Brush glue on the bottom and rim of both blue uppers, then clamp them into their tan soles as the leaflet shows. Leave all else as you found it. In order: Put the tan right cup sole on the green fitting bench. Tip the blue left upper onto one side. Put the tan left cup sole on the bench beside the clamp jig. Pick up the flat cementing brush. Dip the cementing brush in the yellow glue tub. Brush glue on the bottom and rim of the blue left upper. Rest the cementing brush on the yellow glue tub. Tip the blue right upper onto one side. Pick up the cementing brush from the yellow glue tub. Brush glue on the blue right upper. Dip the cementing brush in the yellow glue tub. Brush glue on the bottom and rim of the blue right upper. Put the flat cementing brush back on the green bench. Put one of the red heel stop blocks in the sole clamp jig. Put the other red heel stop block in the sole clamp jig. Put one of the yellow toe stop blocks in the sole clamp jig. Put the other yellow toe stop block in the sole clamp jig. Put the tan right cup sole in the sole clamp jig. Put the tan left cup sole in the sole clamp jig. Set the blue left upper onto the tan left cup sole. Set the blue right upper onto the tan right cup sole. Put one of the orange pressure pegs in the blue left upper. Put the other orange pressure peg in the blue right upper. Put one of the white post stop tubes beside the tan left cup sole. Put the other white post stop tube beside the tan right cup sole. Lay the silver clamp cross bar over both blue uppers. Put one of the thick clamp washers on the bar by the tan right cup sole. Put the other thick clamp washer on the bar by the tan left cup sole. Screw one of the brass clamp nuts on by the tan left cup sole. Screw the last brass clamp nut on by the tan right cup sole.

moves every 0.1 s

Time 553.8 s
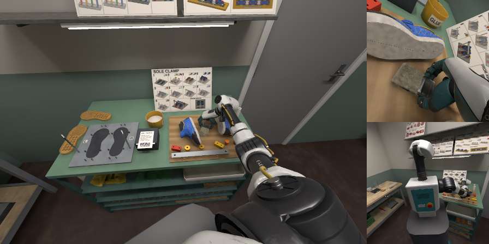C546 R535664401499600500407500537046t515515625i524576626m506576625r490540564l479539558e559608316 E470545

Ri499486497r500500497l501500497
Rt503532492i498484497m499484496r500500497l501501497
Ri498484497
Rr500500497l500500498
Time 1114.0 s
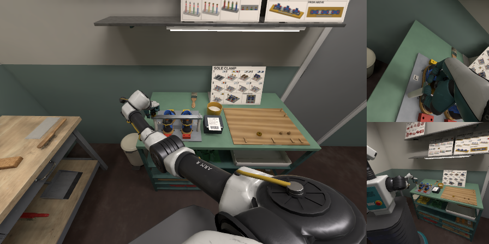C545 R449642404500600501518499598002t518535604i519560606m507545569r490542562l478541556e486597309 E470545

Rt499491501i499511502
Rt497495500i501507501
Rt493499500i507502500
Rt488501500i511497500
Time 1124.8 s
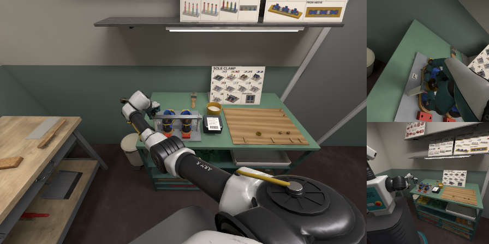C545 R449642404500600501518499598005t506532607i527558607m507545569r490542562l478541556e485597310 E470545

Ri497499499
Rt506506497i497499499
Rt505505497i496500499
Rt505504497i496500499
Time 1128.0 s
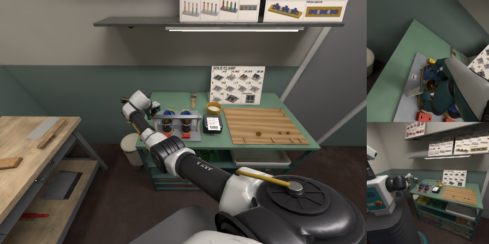C545 R450642404500600501518499598016t514527606i521570609m507545569r490542562l478541556e485597309 E470545

Rt488503500i511495500
Rt493505500i505494500
Rt500508499i499492498
Rt506511498i495491497
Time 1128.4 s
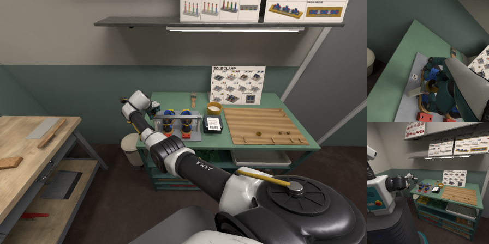C545 R450642404500600501518499598010t503529607i531563608m507545569r490542562l478541556e486597309 E470545

Rt508510498i495492497
hold
Rt506507497i497498499
Rt506506497i497499499
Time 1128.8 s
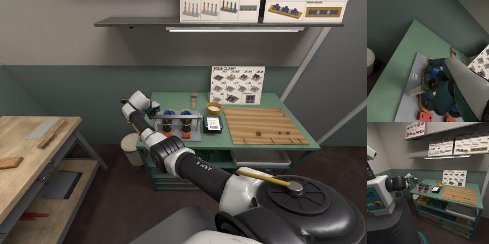C545 R449642404500600501518499598004t509532607i526557606m507545569r490542562l478541556e485597310 E470545

Rt505505496i496500499
Rt505504497i496501500
Rt505504497i496501500
Ri496500500
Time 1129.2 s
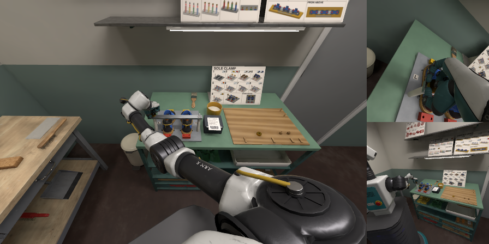C545 R449642403500600501518499598002t515534606i522559606m507545569r490542562l478541556e486597309 E470545

Rt504503498
Rt500494501i497507502
Rt500492502i498509502
Rt499491502i498511502
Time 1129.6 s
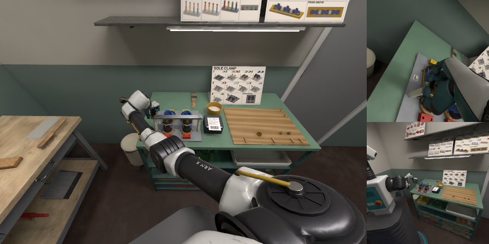C545 R449642404500600501517499598008t518531605i518563607m507545569r490542562l478541556e486597309 E470545

Rt498495500i501507501
Rt494498500i506503500
Rt489501500i511498500
Rt487503500i512495500
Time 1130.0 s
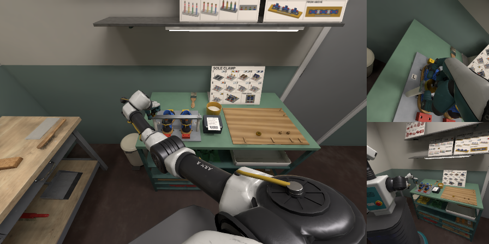C545 R450642404500600501518499598015t512527606i524570608m507545569r490542562l478541556e485597309 E470545

Rt491504500i508494500
Rt497507499i501493499
Rt504510498i496492498
Rt506512497i494491497
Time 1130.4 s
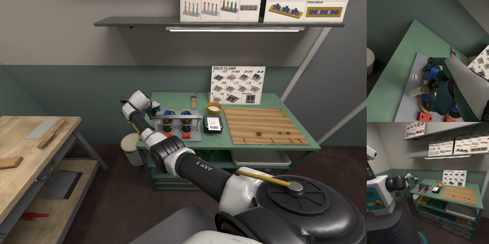C545 R450642404500600501518499598008t504530606i530561607m507545569r490542562l478541556e486597310 E470545

Rt507509498i496494498
Ri497498499
Rt506506497
Rt506506497i497499499
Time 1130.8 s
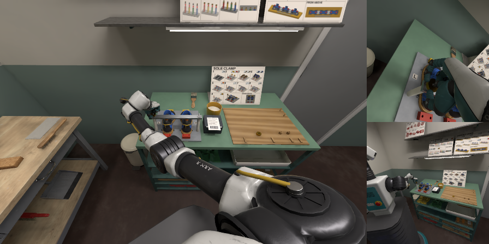C545 R449642404500600501518499598004t509533607i525558606m507545569r490542562l478541556e486597310 E470545

Rt506505496i497500499
Rt505504497i496500500
Rt505503497i496500500
Ri496500500
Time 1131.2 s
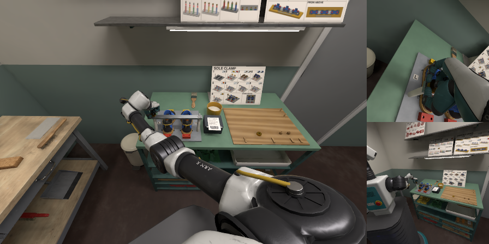C545 R449642403500600501518499598002t516534606i521558606m507545569r490542562l478541556e486597309 E470545

Rt503503498
Rt500493502i498508502
Rt499491502i498511502
Rt499491502i499511502
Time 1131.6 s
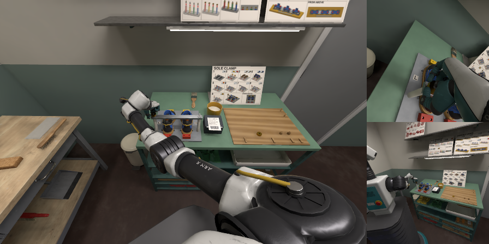C545 R449642404500600501518499598009t518531606i519564608m507545569r490542562l478541556e486597309 E470545

Rt495496500i503506500
Rt491499500i509500500
R499499499t487502500i512496500
Rt488503500i510495500
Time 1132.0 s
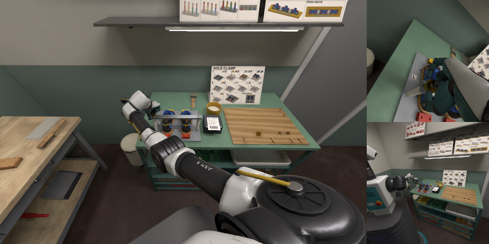C545 R449642404500600501518499598015t509527606i527569608m507545569r490542562l478541556e485597309 E470545

Rt494506500i504494500
Rt502509499i498492499
Rt507511497i495491497
Rt508510497i495493497
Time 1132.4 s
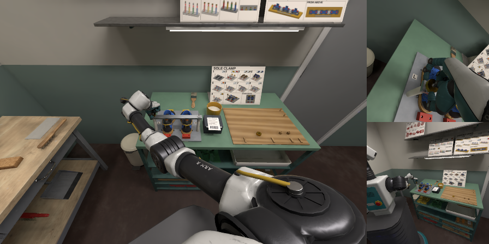C545 R450642404501600501518499598007t504531607i528559607m507545569r490542562l478541556e486597310 E470545

hold
Rt506507498i497498499
Rt507507497i496498499
Rt507506497i496499499
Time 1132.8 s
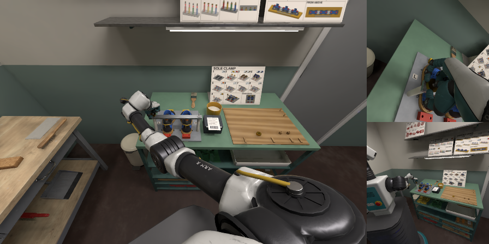C545 R449642404500600501518499598004t510533607i525558607m507545569r490542562l478541556e486597310 E470545

Rt506505497i496500499
Rt505504497i496500499
Rt504503497i496500499
Rt504503498
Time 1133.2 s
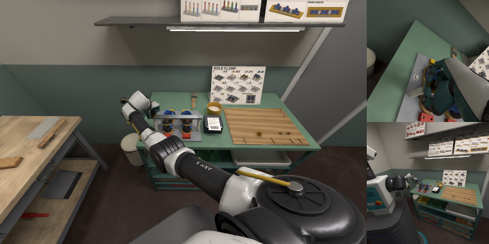C545 R449643404500600501518499598002t517535605i520559606m507545569r490542562l478541556e486597309 E470545

Rt500494501i497507502
Rt499492502i498510502
Rt499491502i499511502
Rt498495501i502506501
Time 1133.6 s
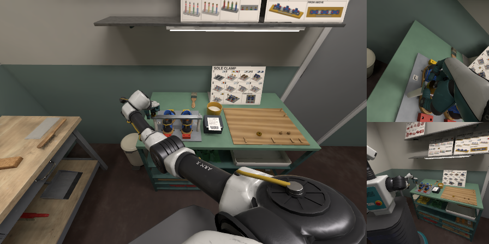C545 R450642404501600501518499598013t517529606i518568608m507545569r490542562l478541556e486597309 E470545

Rt493498500i507501500
Rt488501500i511497500
Rt487503500i512495500
Rt492505500i507495500
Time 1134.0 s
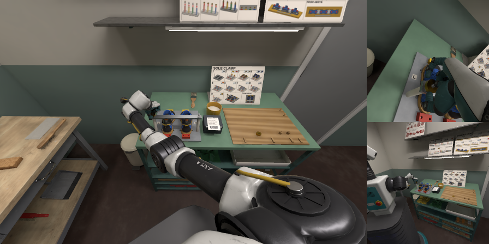C545 R449642404500600501518499598014t506527606i529567608m507545569r490542562l478541556e485597309 E470545

Rt499508499i500493499
Rt505511498i495491498
Rt506512497i494491497
Rt507509498i496495498
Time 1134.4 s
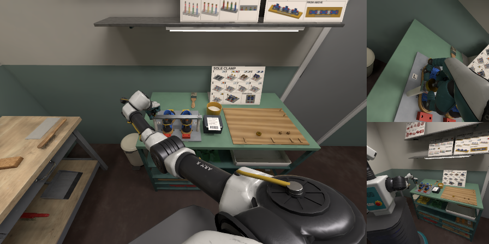C545 R450642404500600501518499598005t505531607i527558607m507545569r490542562l478541556e486598310 E470545

hold
Rt507507497i497499499
Rt506506496i497499499
Rt505505496i496500499
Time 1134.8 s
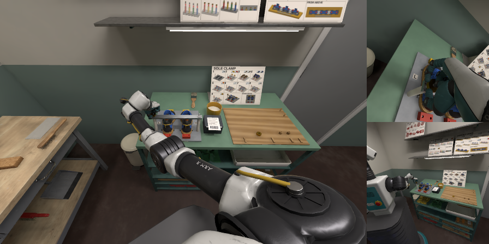C545 R449642404500600501518499598003t512533607i524558606m507545569r490542562l478541556e486597310 E470545

Rt505504497i496500500
Rt505503497i496500499
Ri496500500
Rt503502498
